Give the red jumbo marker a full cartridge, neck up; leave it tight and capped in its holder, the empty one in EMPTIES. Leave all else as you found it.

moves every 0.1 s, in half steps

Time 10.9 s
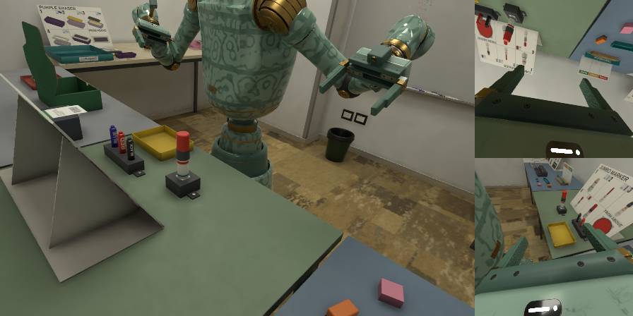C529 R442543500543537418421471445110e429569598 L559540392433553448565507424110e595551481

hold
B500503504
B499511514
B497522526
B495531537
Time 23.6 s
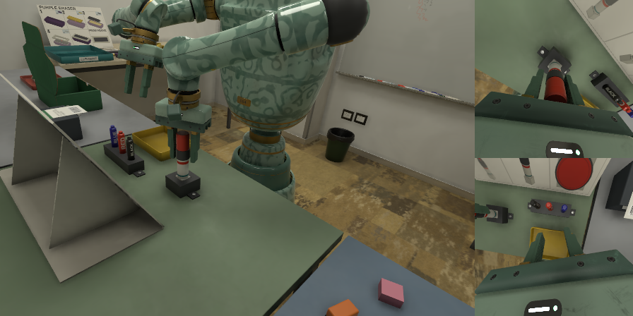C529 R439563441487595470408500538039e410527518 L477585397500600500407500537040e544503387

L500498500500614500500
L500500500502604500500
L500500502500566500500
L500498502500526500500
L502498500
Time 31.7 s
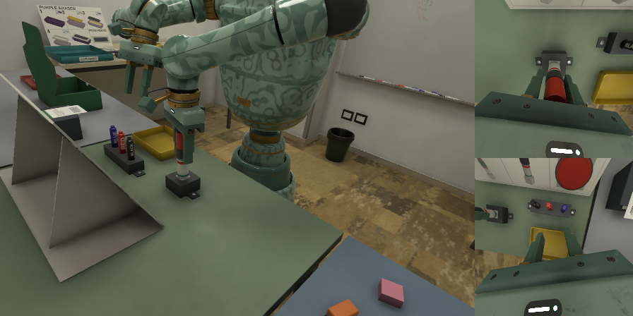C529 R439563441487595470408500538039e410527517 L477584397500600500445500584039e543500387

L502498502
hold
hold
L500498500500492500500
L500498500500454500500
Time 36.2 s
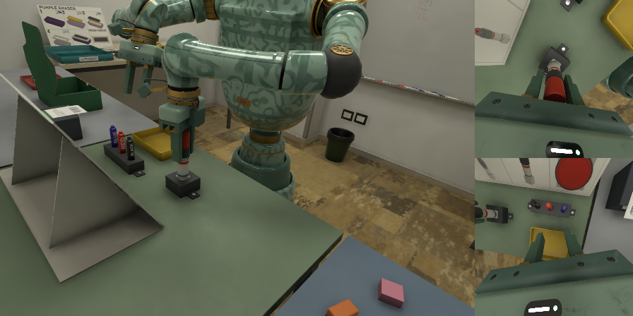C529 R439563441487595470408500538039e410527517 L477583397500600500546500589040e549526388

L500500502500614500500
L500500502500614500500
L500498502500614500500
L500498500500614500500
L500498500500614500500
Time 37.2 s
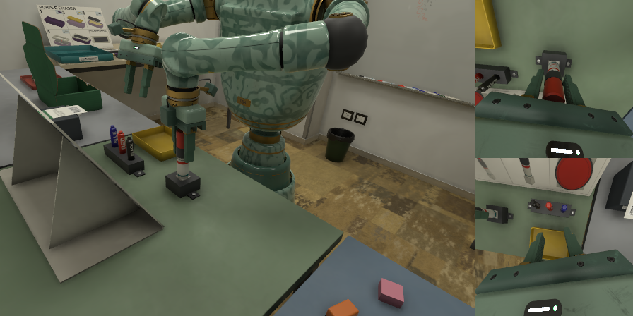C529 R439564441487595470408500538039e410527517 L477583397501600500554500416040e547513386

L500498500500614502500
L502498500500614502500
L502498502500614500500
L500498502500614500500
L500500502500614500500
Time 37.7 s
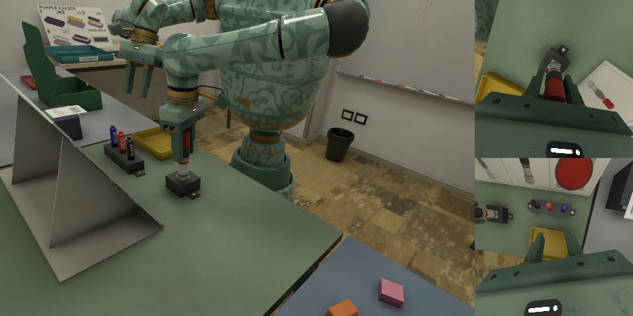C529 R439563441487595470408500538039e410527517 L477583397501600500455500411040e546507386

L500500500500614500500
L500498500500616500500
L500498500502614500500
L502498502502614500500
L502498500500606502500
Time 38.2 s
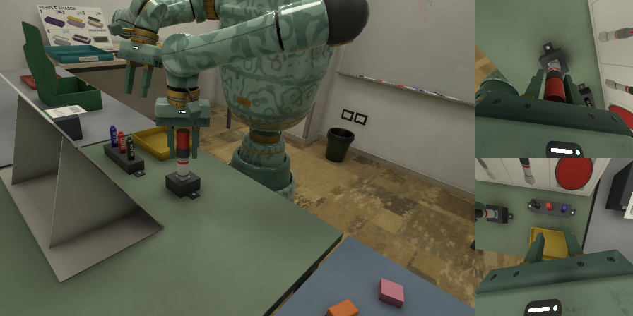C529 R439564441487595470408500538039e410527517 L477583397501600500400501494040e544503387

L502500502500568500500
L500500500500526500500
hold
L500498502500500500461
hold
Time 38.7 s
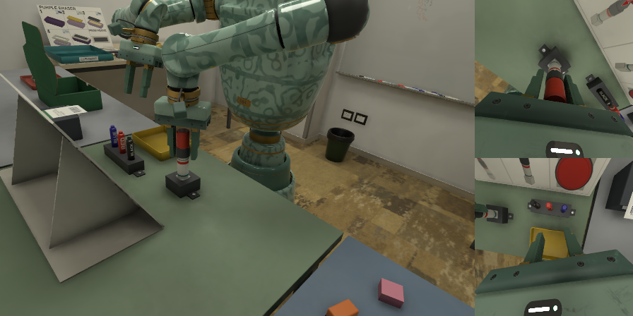C529 R439564441487595470408500538039e410527517 L477583397500600500401500514040e544502387

hold
hold
L502498500500492500500
L500498500500454500500
L500498500500412500500
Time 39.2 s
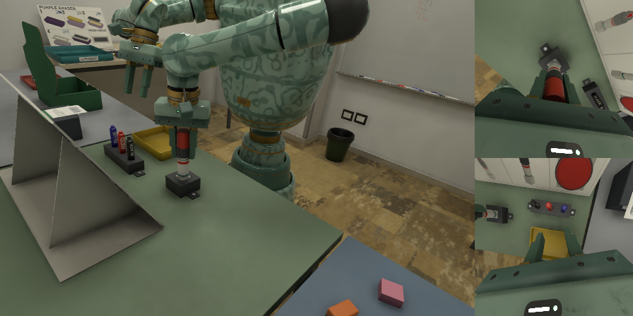C529 R439563441487595470408500538039e410527517 L477583397500600500400500493030e544502387

L502498500500390500500
L502498500500386500500
L502498500500386498500
L502498500500386498500e504522499
L500498502498386498500
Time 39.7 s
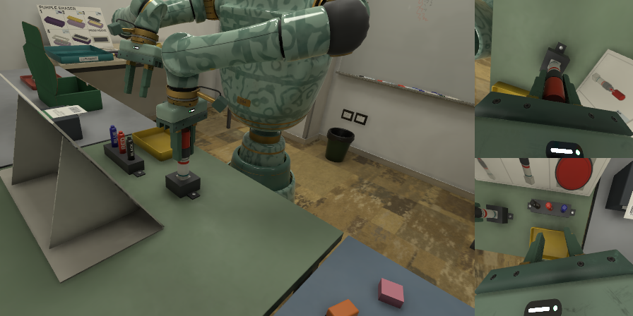C529 R439563441487595470408500538039e410527517 L477583397500600501456501410030e546507386

L500498502498386498500
L502498500500386498500
L502498500500386500500
L502498500500386500500
L502498502500386498500
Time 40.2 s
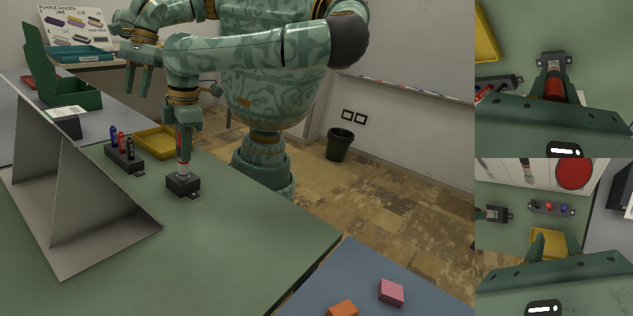C529 R439563441487595470408500538039e410527517 L477583397500600501555501417030e547512386

L502498502500386498500
L500498502500388498500
L500498500500386498500
L500498500500386498500
L502498502500386500500
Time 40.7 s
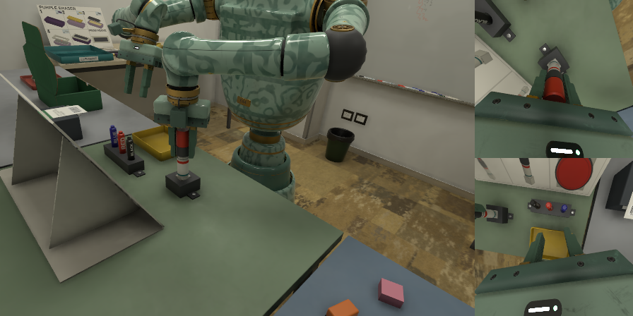C529 R439563441487595470408500538039e410527517 L477583397500600500600500505030e548518387

L502498502500388500500
L502498500500388498500
L500498500500386498500
L500498500500386498500
L502498502500386500500
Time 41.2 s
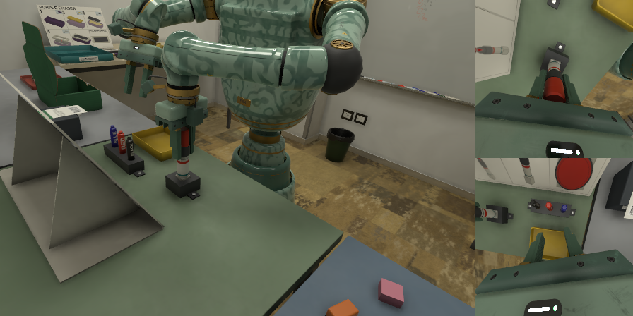C529 R439563441487595470408500538039e410527517 L477583397501600500547500588030e549524388

L502498500500386500500
L500496500500394500500
L500490500500432500500
L500484502
L502480502
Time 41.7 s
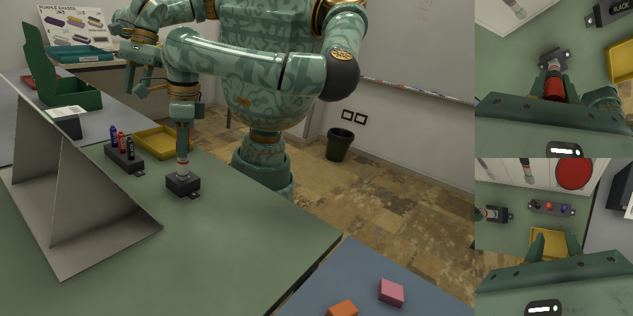C529 R439563441487595470408500538039e410527517 L477580397500600500487500599030e549528389

L502480502
L500488500
hold
hold
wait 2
L502474502
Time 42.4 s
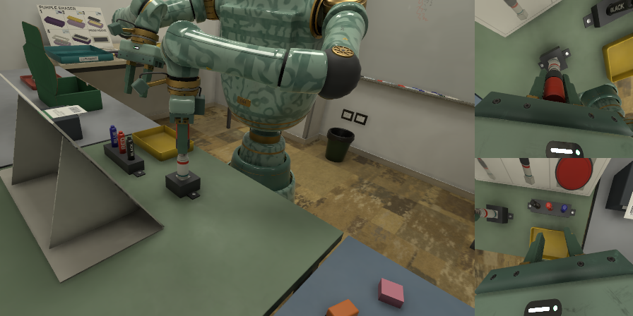C529 R439563441487595470408500538039e410527517 L477578397500600500488500599030e549527389

L505452497
L528438476498500500500
L551440453496502501500
L568442435491506504500
R505498497 L571446430485510505500
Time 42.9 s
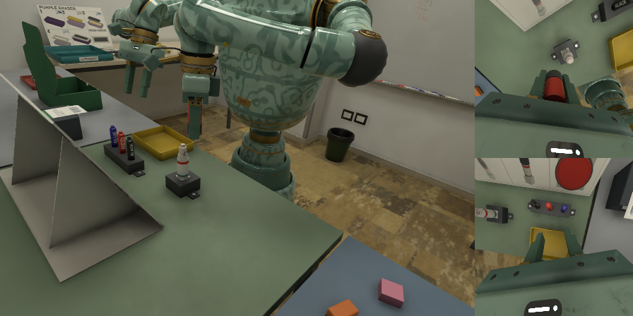C529 R439563441487595470408500538039e410527517 L486564388498600496490503599030e559518384

R519498484498494500500e503488483 L569450430483510506500
R536496466496486501500e505472466 L569450430481510506500
R556492445496478501500e513460444 L571450428481510506500
R569490430496472501500e522454430 L573450428481512506500
R576492425496470501500e531460424 L571450428481512506500
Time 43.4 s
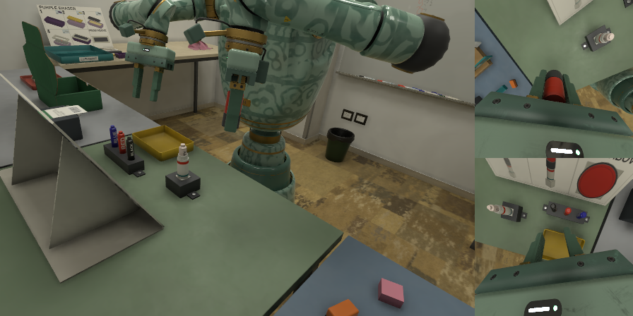C529 R450563430492594466403500524039e413520506 L505551369491598481499519598030e581510383

R576494425496470501500 L568452433481510506500
R577500427496474501500 L556460445485508505500
R575506427496480501500 L541470461489506504500
R573516428496486501500e562502434 L522484479
R568524433498490500500e561500440 L507494492
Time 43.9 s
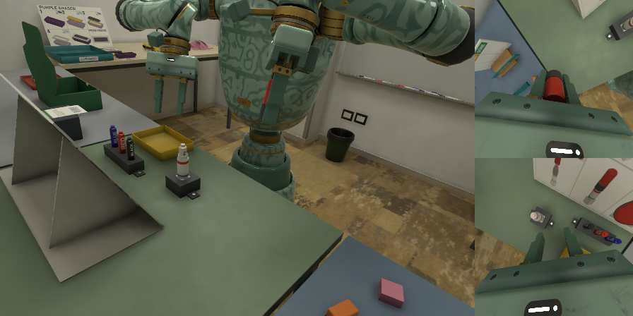C529 R469564410498593463400499504039e426517487 L517542357485594470505531595030e595506386

R556524445e554502454
R541520461498498498500
R523510481
hold
hold
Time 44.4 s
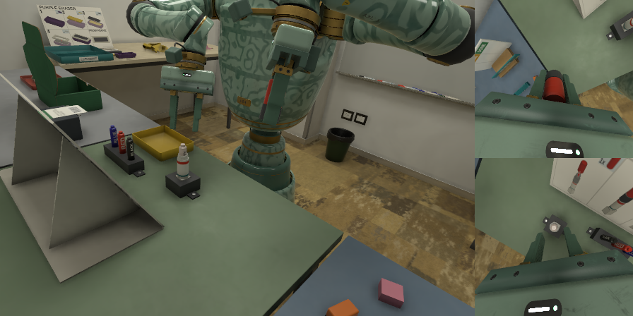C529 R478568402499593462400500502039e435518480 L517542356485594470505531595030e595506386

hold
L500498502
hold
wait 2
R501520494
R502542489500500498500
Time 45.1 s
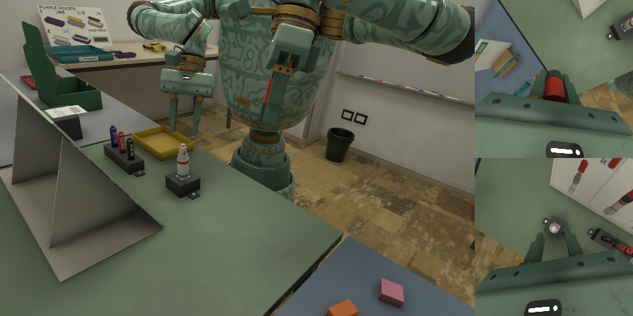C529 R478571401500593462400500502039e435519480 L517542356485594470504531595030e595506386

R501552487
R500548488500500498500
R502536489e509510496
R501522494e505498495
R499508496
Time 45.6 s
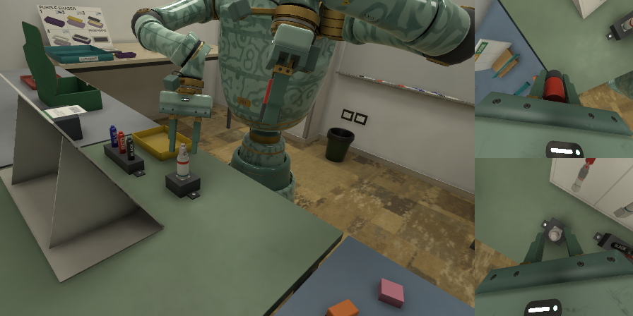C529 R478581398501593462400502502039e438524479 L517542356485594470504531595030e595506386

hold
hold
R500500502500500500461
hold
hold
hold
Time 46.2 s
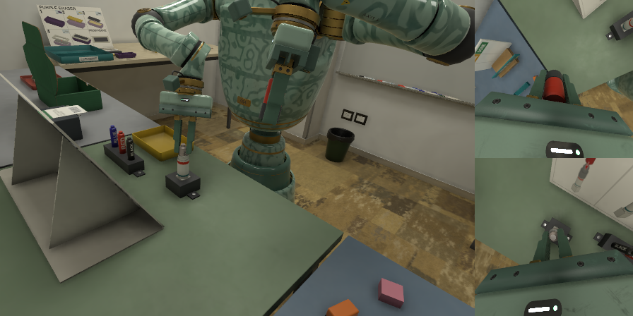C529 R478581398501593462400502502015e438524479 L517542357485594470504531595030e595506386

hold
hold
R500478502
R500450502
R500420500
R495410507
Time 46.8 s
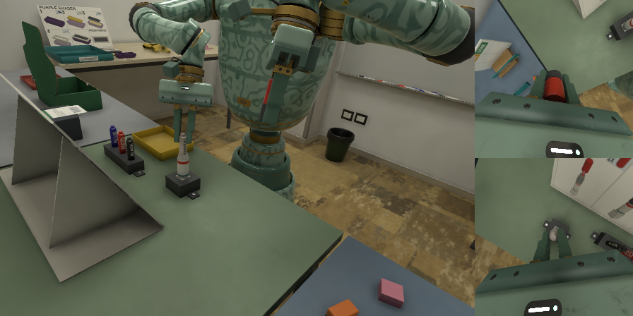C529 R478572398501593462400502502015e437518478 L517542356485594470504531595030e595506386

R481424539500504500500
R464452573500510500500
R452480596500516500500
R450498602502518498500
R448508605502520500500
